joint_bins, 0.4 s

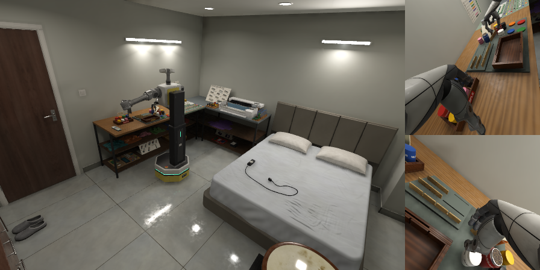R joints 12 12 -33 115 -4 -88 36, 552 -122 122, -1 0 -100, 100 5 -1, 34, tips 14 26 134, 26 78 135, 6 74 135, -11 44 71. L joints 7 77 -28 127 69 -45 -2, 490 361 182, 0 0 -100, -69 72 0, 104, tips 9 10 133, 25 -112 135, 6 -113 135, -11 -113 131. Torso joints 858. Base. Camera -1954 1803 1179, 55 -72 -43, -78 -63 5

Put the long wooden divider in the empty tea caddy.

170 128 81 79 131 138 192 47 128 131 128 128 124 128 128 126 128 128 128 128 128 128 128 128 128 128 128 255 128 128 128 128 128 128 128 128 128 128 128 128 128 128 128 128
